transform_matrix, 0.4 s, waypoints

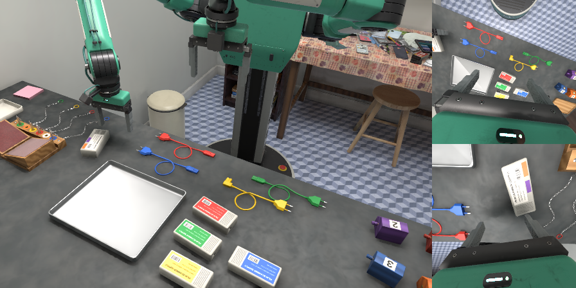R 560 -347 60, -1 0 -100, 4 -100 0, 91. L 614 2 326, 0 0 -100, 0 100 0, 110. Camera 1272 182 670, -75 -20 -63, -29 95 5
right matrix: 0.999 0.035 -0.005 0.560 0.035 -0.999 0.001 -0.347 -0.005 -0.002 -1.000 0.060; gripper: 0.091
left matrix: -1.000 0.000 -0.002 0.614 0.000 1.000 0.002 0.002 0.002 0.002 -1.000 0.326; gripper: 0.110

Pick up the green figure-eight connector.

right matrix: 0.981 0.194 -0.005 0.616 0.194 -0.981 0.009 -0.393 -0.003 -0.010 -1.000 0.058
left matrix: -1.000 0.000 -0.001 0.614 0.000 1.000 0.001 0.002 0.001 0.001 -1.000 0.326
